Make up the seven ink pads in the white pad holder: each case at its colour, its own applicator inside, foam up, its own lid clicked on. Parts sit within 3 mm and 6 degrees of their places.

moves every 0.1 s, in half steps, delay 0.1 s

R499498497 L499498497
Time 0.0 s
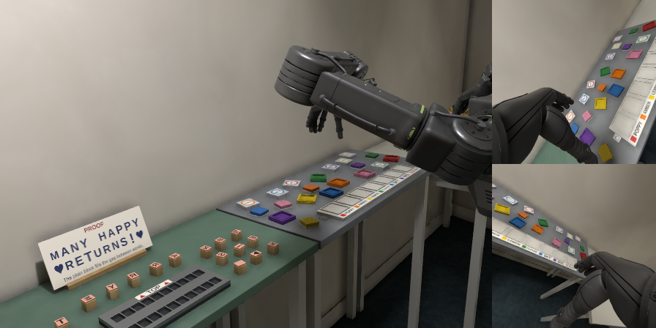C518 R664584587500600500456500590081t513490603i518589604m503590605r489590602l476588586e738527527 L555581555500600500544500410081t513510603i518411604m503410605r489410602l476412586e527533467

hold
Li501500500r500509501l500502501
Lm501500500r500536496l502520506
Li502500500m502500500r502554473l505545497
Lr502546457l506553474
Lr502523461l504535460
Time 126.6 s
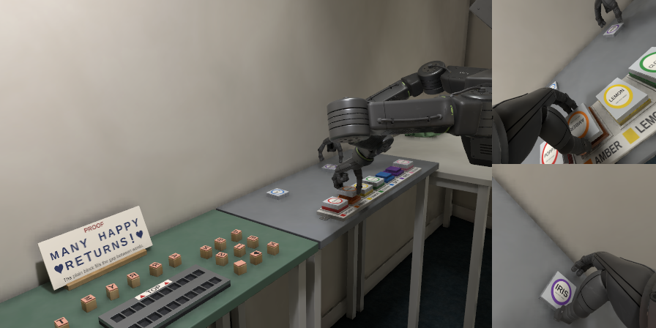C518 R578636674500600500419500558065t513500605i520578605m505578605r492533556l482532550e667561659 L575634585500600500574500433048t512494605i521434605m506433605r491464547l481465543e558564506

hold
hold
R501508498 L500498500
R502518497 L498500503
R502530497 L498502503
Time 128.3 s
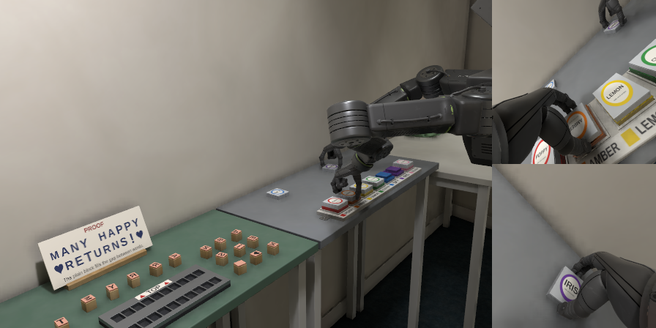C518 R579643673500600500419500558048t513508604i520569605m505569605r492533553l483532548e664565657 L575639585500600501575501434048t512495604i520434605m505434605r491464547l481465543e558566508

Rr500500498l500500498
Rr500500498l500500498
hold
Rr500500498l500500498
R499500502
hold
Rr499501498l500501499
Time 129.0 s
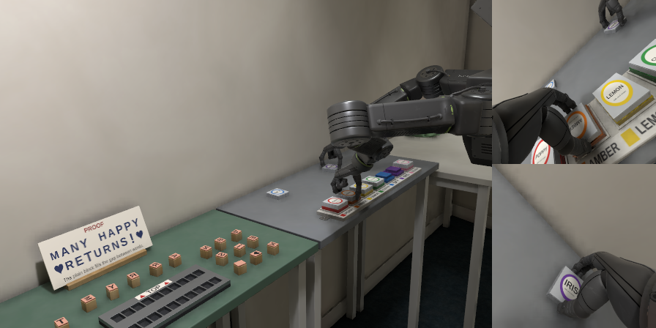C518 R579643674500600500419500558048t513508604i520569605m505569605r492533550l482533544e664565657 L575639585499600501575501434048t512495604i520434605m505434604r491464547l481465543e558566508

hold
hold
R500486500 L502510497t502475497i499511498m500510497
R502472497 L502498497t500501500i500501500m500501500
R514452490 L502496497i500499500m500499500
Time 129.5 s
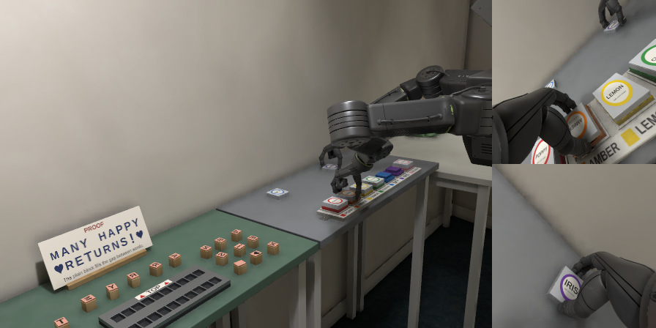C518 R578643674500600500419500558048t512508604i520569605m505569605r491534548l482534544e665564658 L575639585500600501575501434049t512496604i520434605m505434604r491464547l481465543e558566508

R532440480500502500500 Lt500501500i500499500m500499501
R561438466 Lt500501500i500498500m500498500
R582446451500504500500 Lt500501500i500497500m500497500
R599462440500506500500e580458528 L504496498t500504500i500491500m500491500r500500501l501502502
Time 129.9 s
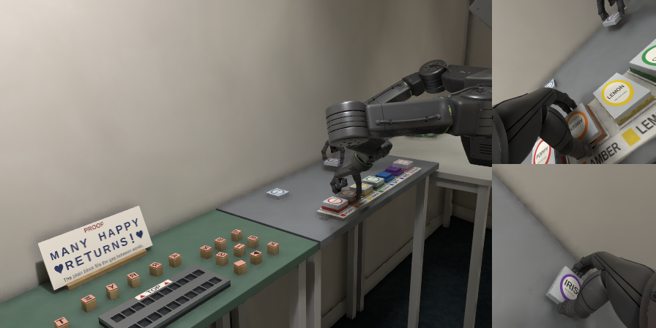C518 R583634671500600501419500559048t512508604i520569605m505569605r491534548l482534544e673557661 L575638585500600500575500434054t512499604i521432605m505432605r491464547l481465543e558566508

R608480437e577468524 L503494499t501503500i500490500m500491500r500502505l500501503
R611492436498506499500 L500480500t501501500r500501504l501502504
R612498434498506499500 L493468503t501499500i499497500m500497500l500501502
R613500433498506499500 L470460514t500498500r501502503l500500501
